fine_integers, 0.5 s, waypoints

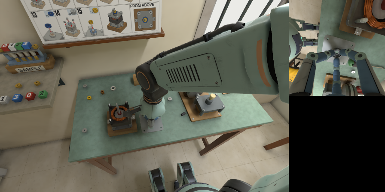R 282 122 83, -1 0 -100, 96 -26 -1, 17, tips 0 -15 145, 15 8 146, -16 8 146. Base. Camera 54 195 571, 57 -12 -81, -20 -98 0
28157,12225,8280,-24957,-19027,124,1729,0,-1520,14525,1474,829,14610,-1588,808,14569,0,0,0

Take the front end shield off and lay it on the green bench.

27791,11434,3133,-24989,-19050,135,275,0,-627,14061,73,26,13809,-293,198,13870,-1,-2,0
